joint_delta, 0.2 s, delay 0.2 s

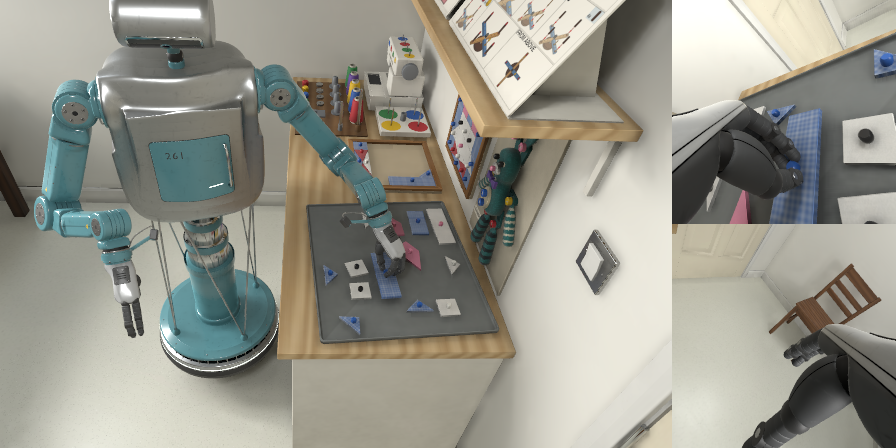R joints 12 26 -26 128 5 -88 36, 422 -185 46, 0 0 -100, 100 0 0, 96, tips 15 -12 123, 21 106 124, 4 106 125. L joints 3 37 10 111 21 -77 31, 446 453 46, 0 0 -100, -89 -45 0, 7, tips 15 -34 124, 24 -56 126, 6 -56 125. Torso joints 312. Base. Camera 1211 4 986, -69 26 -67, 30 95 6

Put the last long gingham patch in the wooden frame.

L391496620596504449542493t501496499i499502499m500502499 B500500500
